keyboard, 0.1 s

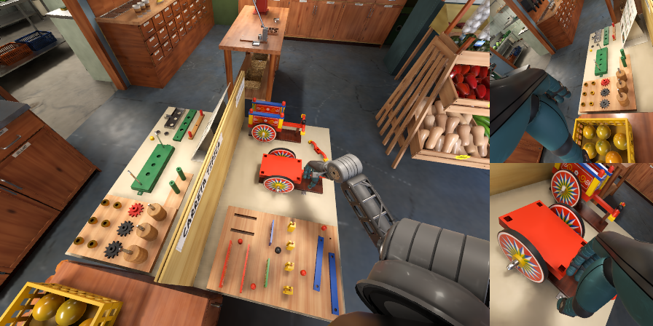R 268 670 384, -8 99 -15, -5 14 99, 37, tips 15 21 124, 21 73 126, 4 73 125, -13 73 122. L -463 261 -193, 0 100 0, 33 0 -94, 96, tips 15 12 123, 21 -106 124, 4 -106 125, -13 -107 122. Base. Head -48 55. Camera 1714, 0 81 58, 100 0 0

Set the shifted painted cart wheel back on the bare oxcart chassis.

R> a24 r2 w11 i2 e3 l1
